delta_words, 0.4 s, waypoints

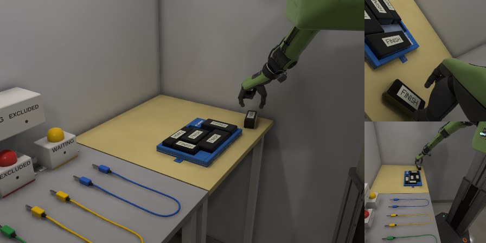R 263 473 1183, 11 97 21, -95 4 31, 33, tips 15 14 124, 15 80 126, 6 43 75, -10 40 66. Base. Camera 546, 0 42 91, 100 -1 0

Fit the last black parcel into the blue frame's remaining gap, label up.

R right 4 down 14 away 3 tipaway 3 ccw 1 tipright 1 open 1t500500500i500500500m500500500r501500500 B500500500
